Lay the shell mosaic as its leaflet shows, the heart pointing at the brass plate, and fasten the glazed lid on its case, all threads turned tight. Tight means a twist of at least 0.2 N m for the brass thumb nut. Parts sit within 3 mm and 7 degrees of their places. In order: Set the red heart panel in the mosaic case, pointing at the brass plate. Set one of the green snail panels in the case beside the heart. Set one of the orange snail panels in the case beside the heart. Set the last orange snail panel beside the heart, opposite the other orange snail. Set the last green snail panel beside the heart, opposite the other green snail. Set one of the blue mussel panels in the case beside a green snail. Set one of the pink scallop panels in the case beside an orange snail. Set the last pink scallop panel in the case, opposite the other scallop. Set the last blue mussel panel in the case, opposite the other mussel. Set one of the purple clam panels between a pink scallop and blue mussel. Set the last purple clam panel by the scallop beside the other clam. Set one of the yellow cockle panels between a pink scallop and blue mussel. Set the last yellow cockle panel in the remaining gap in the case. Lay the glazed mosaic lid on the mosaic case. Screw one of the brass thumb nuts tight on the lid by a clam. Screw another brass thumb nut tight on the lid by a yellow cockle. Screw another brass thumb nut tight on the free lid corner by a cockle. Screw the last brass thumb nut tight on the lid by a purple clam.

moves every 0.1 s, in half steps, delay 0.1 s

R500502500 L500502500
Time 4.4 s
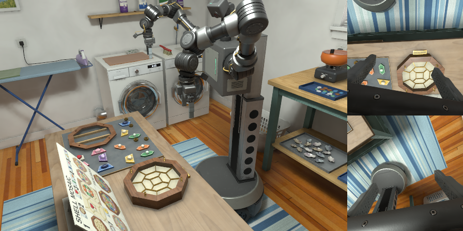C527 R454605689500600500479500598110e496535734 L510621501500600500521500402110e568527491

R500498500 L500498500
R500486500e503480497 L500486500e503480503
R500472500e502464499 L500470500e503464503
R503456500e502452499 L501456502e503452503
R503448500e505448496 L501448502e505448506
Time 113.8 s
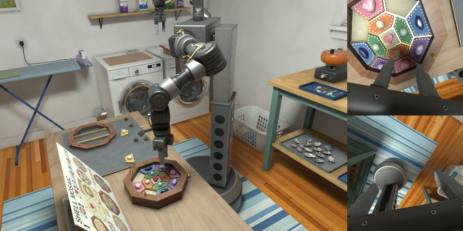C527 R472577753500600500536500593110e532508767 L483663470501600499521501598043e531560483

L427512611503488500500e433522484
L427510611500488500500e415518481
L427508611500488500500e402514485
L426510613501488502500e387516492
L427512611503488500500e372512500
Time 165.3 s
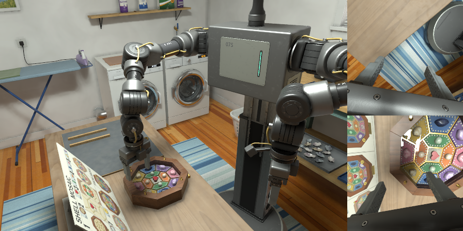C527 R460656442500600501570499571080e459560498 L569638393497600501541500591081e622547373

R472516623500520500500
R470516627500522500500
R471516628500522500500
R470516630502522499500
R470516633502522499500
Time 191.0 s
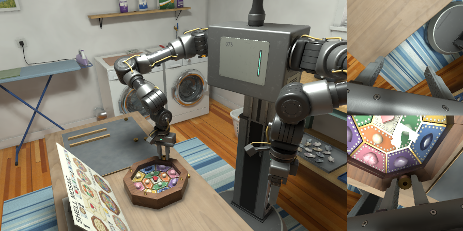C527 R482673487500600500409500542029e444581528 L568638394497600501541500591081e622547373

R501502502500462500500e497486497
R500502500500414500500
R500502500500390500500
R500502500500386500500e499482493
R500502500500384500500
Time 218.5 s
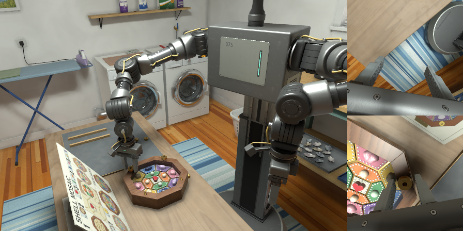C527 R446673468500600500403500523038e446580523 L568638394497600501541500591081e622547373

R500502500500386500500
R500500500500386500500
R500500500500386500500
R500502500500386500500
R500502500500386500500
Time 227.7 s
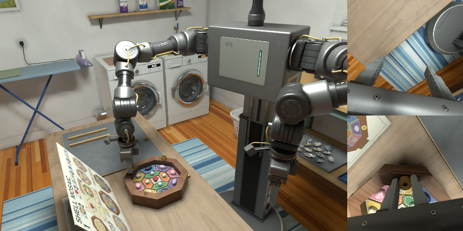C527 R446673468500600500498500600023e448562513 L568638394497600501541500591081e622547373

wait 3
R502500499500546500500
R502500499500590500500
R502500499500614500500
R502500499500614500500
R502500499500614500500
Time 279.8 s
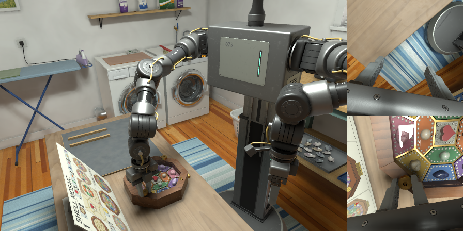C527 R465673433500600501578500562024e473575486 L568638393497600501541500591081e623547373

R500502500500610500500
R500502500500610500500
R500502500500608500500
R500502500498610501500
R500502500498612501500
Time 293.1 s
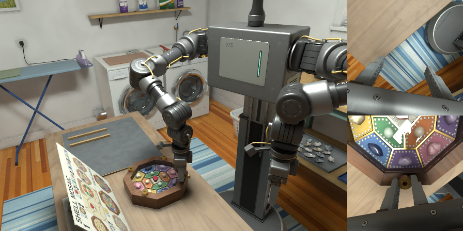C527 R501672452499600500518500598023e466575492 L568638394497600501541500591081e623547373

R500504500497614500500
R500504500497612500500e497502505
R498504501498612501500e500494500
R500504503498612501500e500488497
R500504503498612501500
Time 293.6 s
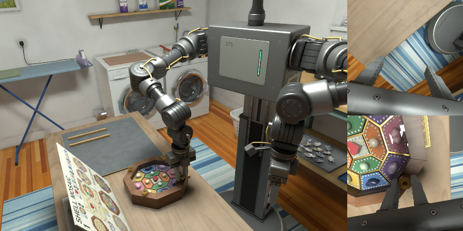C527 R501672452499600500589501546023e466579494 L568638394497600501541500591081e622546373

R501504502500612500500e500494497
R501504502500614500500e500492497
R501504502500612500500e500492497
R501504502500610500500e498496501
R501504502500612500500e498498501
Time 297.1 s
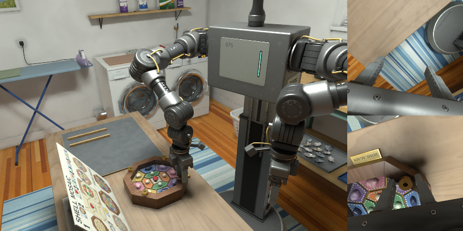C527 R501673452499600500554501416038e470565487 L569638394497600501541500591081e623547373

R499500498500386500500
R500504500500386500500e497496503
R500502500500386500500e497492503
R500502500501386502500e497500503
R500502500501384502500
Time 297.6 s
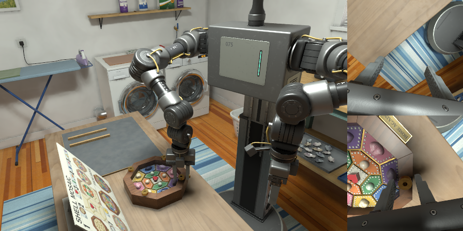C527 R500672452499600500600501502038e469565488 L568638393497600501541500591081e622547373

R500502500500386500500e497492503
R500500500500384500500e494494505
R500502500502384499500e495498504
R498504501503386500500e497500503
R500502500500386500500
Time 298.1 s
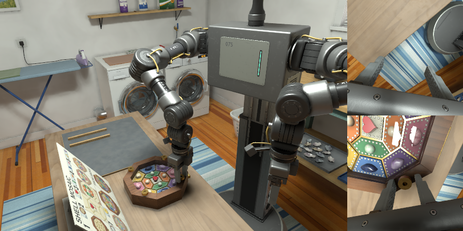C527 R501672452499600500559501581038e469565488 L568638394497600501541500591081e622547373

R500502500500386500462e495496504
R500500500500386500500
R500502503501392502500
R500502500500430500500
hold
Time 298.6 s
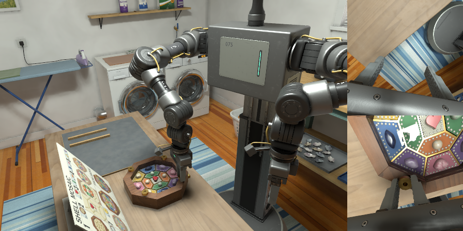C527 R500672452499600499463501593024e470563487 L568638394497600501541500591081e623547373

R501502502500496500500
hold
hold
hold
R501502502500544500500
R501502502500590500500
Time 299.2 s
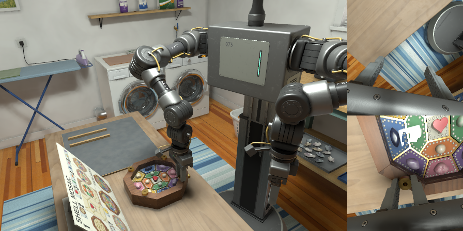C527 R500672452499600499454501589023e470562487 L568638393497600501541500591081e622547373

R500502500500612500500
R500502500499612498500
R500502500499612498500
R500502500500614500500
R500502500499614498500
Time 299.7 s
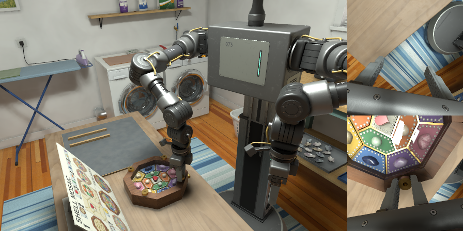C527 R500672452499600500539501592023e467569490 L568638394497600501541500591081e623547373

R502502499497612500500
R502502499498612501500
R499502498498612501500
R499502498497612500500
R499502498498612501500e497510505
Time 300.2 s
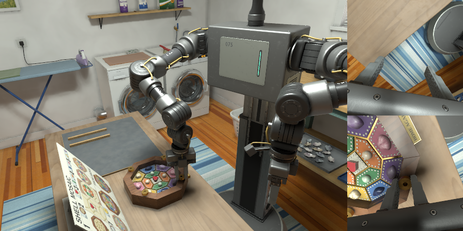C527 R500672452499600500600501506023e466577493 L568638394497600501541500591081e622547373

R499502498498612501500e500494497
R499502498498614501500e500492497
R499502498498614501500e500490497
R499502498498614501500
R497502500498612501500e499492498
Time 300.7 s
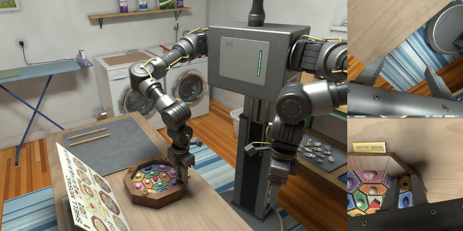C527 R501672452500600501566501425023e466579494 L568638394497600501541500591081e623547373

R497502500498612501500
R497502500498610501500e499490498
R497502500498614501500e497496503
R497502500498614501500e499490498
R497502500498614501500e499492498
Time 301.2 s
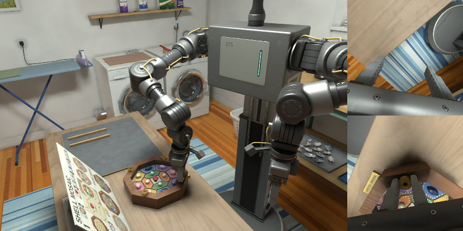C527 R501673452500600500463500407023e465579494 L569638393497600501541500591081e623547373

R498502501498612501500e499490498
R498502501498612501500e499492498
R498502501498614501500
R498502501498614501500e497498503
R498502501500612500500
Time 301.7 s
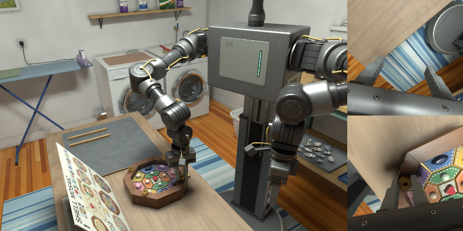C527 R501673452500600500402500482023e465580494 L568638393497600501541500591081e623547373

R498502501500604500515e497506505
R500502503500570500500
R500502503498522501500
R500502503500462500500
R500502500500414500500
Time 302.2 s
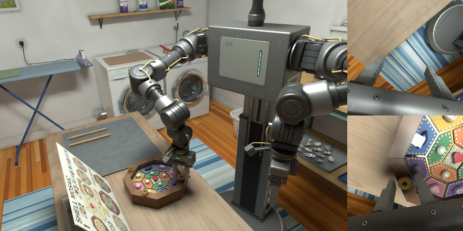C527 R500673452500600499407500537038e465582495 L568638394497600501541500591081e622547373

R502502499500392500500e502466487
R502502499500386500500
R500502500501386502500
R500502500501384502500
R500502500502384499500e507464486
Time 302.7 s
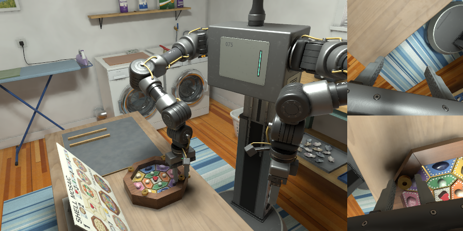C527 R500673452499600500411499454038e466576493 L568638393497600501541500591081e622547373

R500500500502386499500
R500500500500386500500
R500502500500386500500e511462485
R498502501500388500500
R500502500500386500500e508474491
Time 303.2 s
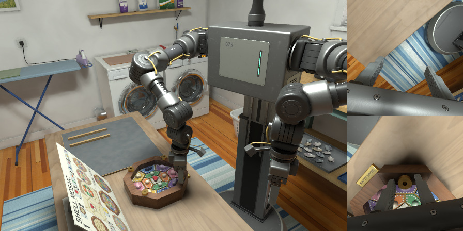C527 R500673452500600500504500400038e468568489 L568638394497600501541500591081e622547373

R500502500500386500500e505484493
R500502500501386502500e502494499
R500500500500386500500
R500502500500386500500e497498503
R498504501500386500500e495496504
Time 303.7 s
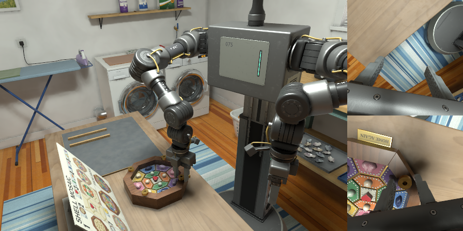C527 R500672452499600500587501451038e470565487 L568638393497600501541500591081e623546373

R498502501500386500500e494498505
R500500500500386500500
R500502500500386500500e500494497
R500502500501384502500e497500503
R500502500501384502500
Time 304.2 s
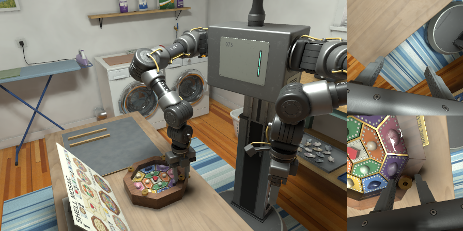C527 R500673452499600500592501539038e470565487 L568638394497600501541500591081e622547373

R499502498500386500500e498492501
R500504500502386499500e497496503
R500502500502386499500e494500505
R500502500500384500462
R500502500500386500500
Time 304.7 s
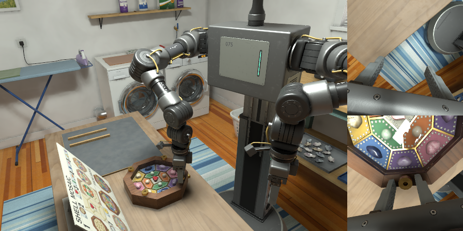C527 R500673452500600500514500599038e469565488 L568638394497600501541500591081e622547373

R500500500500394500500
R501502502500432500500
R501502502500472500500
hold
hold
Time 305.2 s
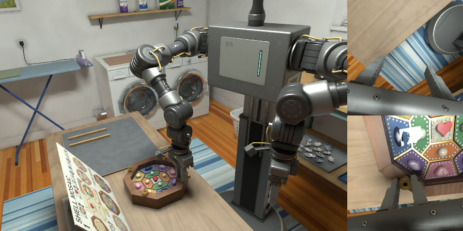C527 R500673452500600499445500584023e471561486 L568638393497600501541500591081e622547373

hold
hold
R501502502500546500500
R501502502500590500500
R501502502500612500500
R501502502500616500500
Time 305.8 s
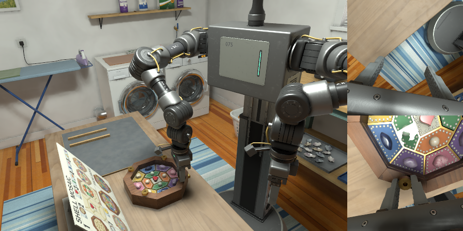C527 R500673452499600500483500599023e470563487 L568638393497600501541500591081e622547373

R500502500500614500500
R502502499499614498500
R502502499497614500500
R502502499498614501500
R502502499498616501500
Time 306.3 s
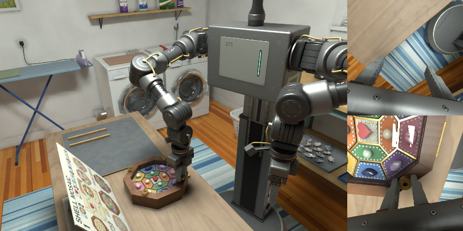C527 R500673452499600500575500567023e467571491 L568638394497600501541500591081e622547373

R500502497497614500500
R500502497497612500500
R499502498498614501500
R499502498498614501500e498502501
R499502498498616501500e499494498
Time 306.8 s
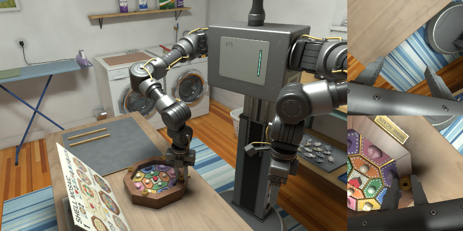C527 R501673452500600501596501471023e466579494 L568638394497600501541500591081e623547373

R499502498498614501500e499492498
R499502498498614501500e498498501
R497502500498614501500e498498501
R497502500498614501500e499492498
R497502500498614501500e499494498
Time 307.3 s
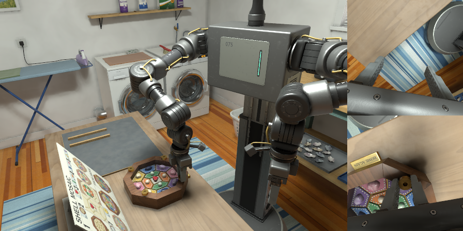C527 R501673452500600500536500407023e466580494 L568638394497600501541500591081e623547373

R497502500498612501500e499492498
R497502500498614501500
R497502500498616501500e500492497
R497502503498614501500
R497502503498614501500e497490500
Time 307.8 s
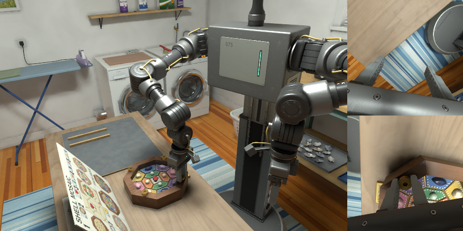C527 R501673452500600500432500427023e465580494 L568638394497600501541500591081e623547373

R498502501500614500500e499492498
R498502501500614500500e499490498
R498502501500616500500e497498503
R500502503500606500515
R500502503500572500500
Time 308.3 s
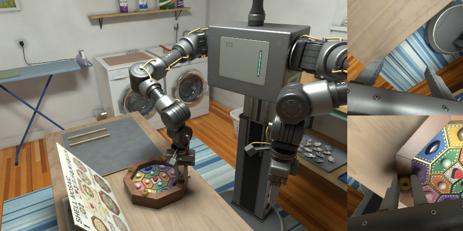C527 R500673452500600500402500520023e465580494 L568638393497600501541500591081e623547373

R500502503500524500500
R501502502500462500500e500484494
R500502500500414500500
R500502500500390500500e501464489
R500502500500386500500
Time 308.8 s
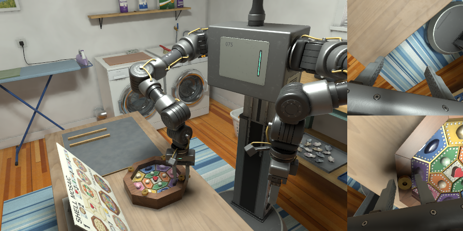C527 R500673452500600500400500502038e465580494 L568638394497600501541500591081e622547373

R500502500500384500500
R500502500501386502500e508464485
R500502500501386502500
R500502500500386500500
R500502500500386500500e506464489
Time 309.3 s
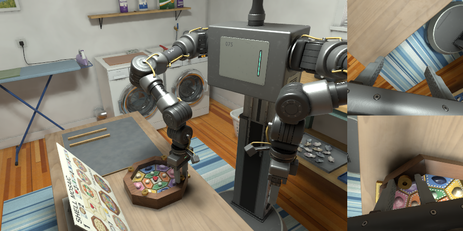C527 R500673452499600500438500421038e467572491 L568638394497600501541500591081e622547373

R500502500500386500500
R500500500501384502500
R501502502501386502500e508482491
R500502500502384499500
R498502501502386499500e495492504
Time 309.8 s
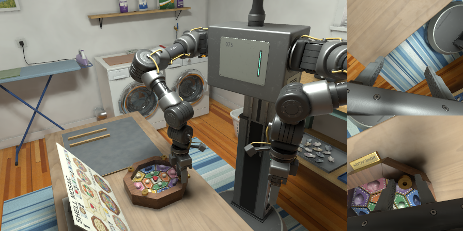C527 R501673452499600500544501410038e470566487 L569638394497600501541500591081e622547373

R497500500500388500500e494500505
R500502500500386500500
R500502500500384500500e498494501
R500502500500386500500e497492503
R500502500500386500500e494500505
